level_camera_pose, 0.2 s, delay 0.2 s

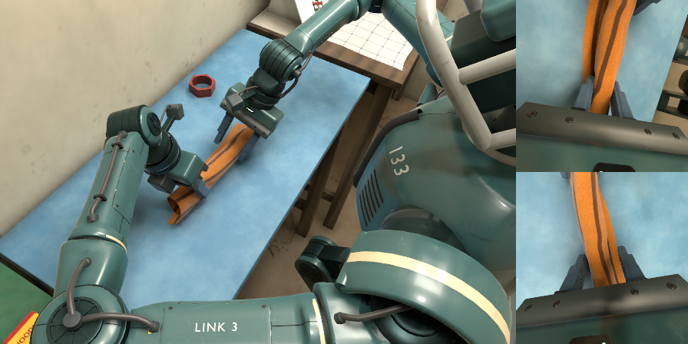R -2 621 573, -38 91 -17, -84 -26 49, 50. L -65 625 462, 38 91 18, 84 -26 -47, 26. Base. Camera 654, 7 77 63, 100 -8 0
R500655393462591483416474549050 L484656366538591518584474453026 B500500500

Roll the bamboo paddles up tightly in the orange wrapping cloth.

R499652394427569503437432537012 L484652365573568498563431465020
